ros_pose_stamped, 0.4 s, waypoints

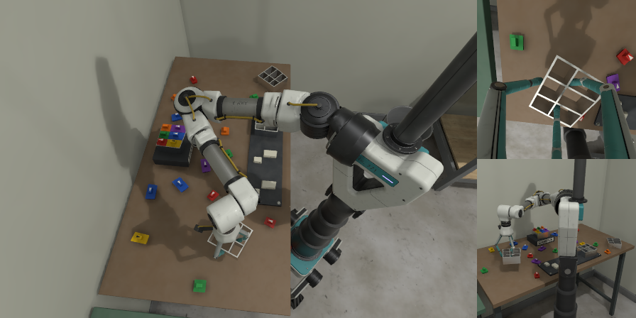R 392 -200 991, 0 1 -100, -95 -31 -1, 55, tips 0 -38 199, 27 16 199, -27 17 199. Base. Camera 519 -17 1946, -35 -36 -86, -72 69 0
pose: {position: {x: 0.3916, y: -0.1996, z: 0.9909}, orientation: {x: -0.810, y: 0.587, z: 0.000, w: 0.004}}
gripper: {position: 0.0549}
thumb: {thumb_x: 0.0000, thumb_y: -0.0384, thumb_z: 0.1987}
index: {index_x: 0.0271, index_y: 0.0163, index_z: 0.1989}
middle: {middle_x: -0.0269, middle_y: 0.0165, middle_z: 0.1985}
base: {forward: 0.0000, left: 0.0000, turn_left: 0.000}

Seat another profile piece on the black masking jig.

pose: {position: {x: 0.3531, y: -0.2781, z: 0.9697}, orientation: {x: -0.633, y: 0.774, z: -0.001, w: -0.005}}
gripper: {position: 0.0401}
thumb: {thumb_x: 0.0000, thumb_y: -0.0142, thumb_z: 0.1936}
index: {index_x: 0.0110, index_y: -0.0038, index_z: 0.1919}
middle: {middle_x: -0.0099, middle_y: -0.0034, middle_z: 0.1915}
base: {forward: 0.0004, left: 0.0002, turn_left: 0.000}
